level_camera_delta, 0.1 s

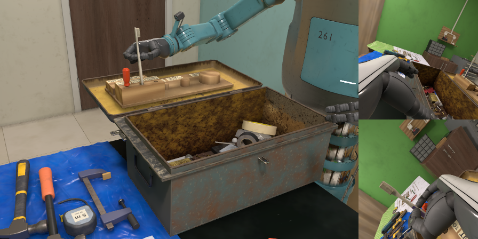R -107 300 940, -13 8 -99, -98 13 14, 0, tips 18 37 106, 19 53 107, 7 45 62. L 357 316 683, -60 39 70, 79 12 61, 96, tips 15 12 123, 21 -106 124, 4 -106 125. Base. Camera 1321, 1 45 89, 100 -2 0

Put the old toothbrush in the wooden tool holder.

R500510501500500501500t501507496i500497499 B500500500
